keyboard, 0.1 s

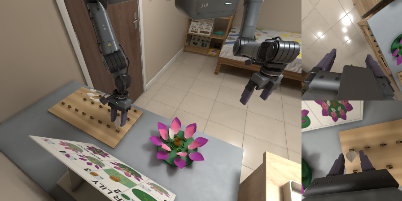R -165 548 460, -18 94 -30, -87 -1 50, 46. L 436 430 477, 0 100 0, -97 0 -26, 94. Base. Camera 1421, -1 67 74, 100 2 0

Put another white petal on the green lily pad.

R> i4 l3 x4
